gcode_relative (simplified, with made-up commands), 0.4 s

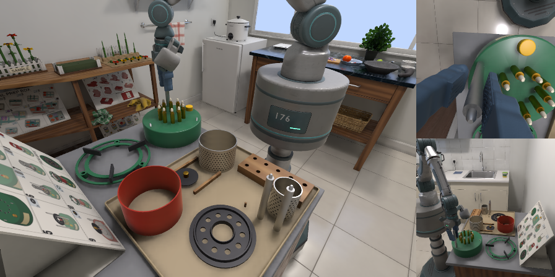R 271 -456 157, 0 -1 -100, 52 85 -1, 25. Base. Camera 917 19 454, -75 -35 -56, -43 90 2

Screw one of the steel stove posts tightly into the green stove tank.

G91 G1 X-8.5 Y-1.8 Z-0.1 A0.3 B-0.1 C49.3 S24.7
